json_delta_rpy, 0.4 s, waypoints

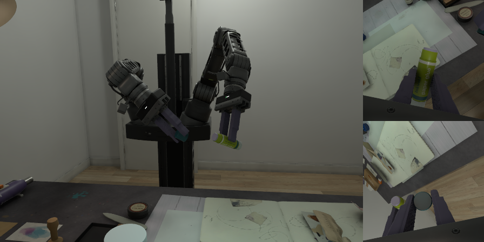R 688 157 185, 7 71 -70, -44 -61 -66, 29. L 676 297 175, 55 -14 -83, -65 -69 -32, 28. Camera 1437 269 378, -97 -14 -19, -14 99 -2

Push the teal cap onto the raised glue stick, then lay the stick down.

{"right": {"position": {"x": 0.7, "y": 26.7, "z": 1.8}, "rotation": {"roll": 7.6, "pitch": 3.9, "yaw": -1.6}, "grip": 0.00}, "left": {"position": {"x": -8.1, "y": -3.3, "z": 0.3}, "rotation": {"roll": 7.1, "pitch": -0.2, "yaw": -14.7}, "grip": 0.00}}
